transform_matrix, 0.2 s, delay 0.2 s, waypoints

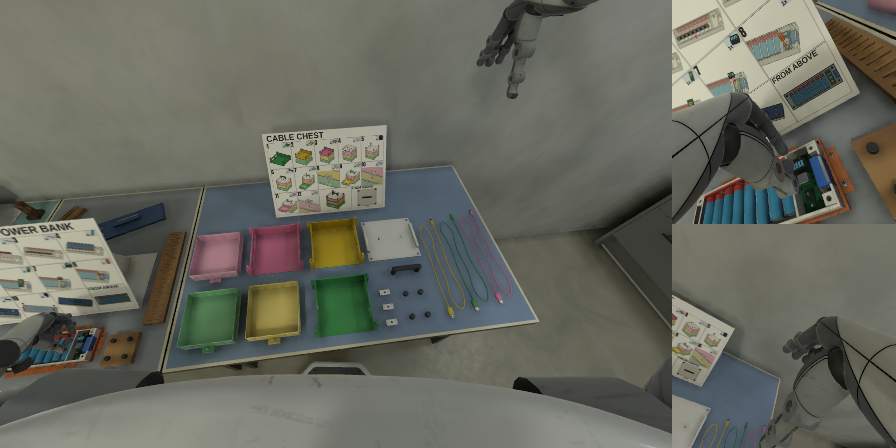R 630 -292 555, 0 0 -100, 100 0 0, 104, tips 9 -10 133, 25 112 135, 6 113 135, -11 113 131. L 254 718 49, 0 0 -100, -97 -26 0, 0, tips 18 -39 122, 19 -62 124, 7 -47 80, -11 -43 71. Base. Camera 125 2 785, 57 1 -82, 1 -100 0
right matrix: -0.001 1.000 -0.002 0.630 1.000 0.001 0.000 -0.292 0.000 -0.002 -1.000 0.555; gripper: 0.104; thumb: 0.009 -0.010 0.133; index: 0.025 0.112 0.135; middle: 0.006 0.113 0.135; ring: -0.011 0.113 0.131
left matrix: 0.260 -0.966 0.002 0.254 -0.966 -0.260 -0.003 0.718 0.003 -0.001 -1.000 0.049; gripper: 0.000; thumb: 0.018 -0.039 0.122; index: 0.019 -0.062 0.124; middle: 0.007 -0.047 0.080; ring: -0.011 -0.043 0.071
base: 0.000 0.000 0.000

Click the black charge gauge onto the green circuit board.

right matrix: -0.001 1.000 -0.002 0.630 1.000 0.001 0.001 -0.292 0.001 -0.002 -1.000 0.555; middle: 0.007 0.113 0.135
left matrix: 0.260 -0.966 0.004 0.254 -0.966 -0.260 0.006 0.718 -0.005 -0.005 -1.000 0.039; thumb: 0.019 -0.046 0.122; index: 0.020 -0.055 0.124; ring: -0.011 -0.044 0.070
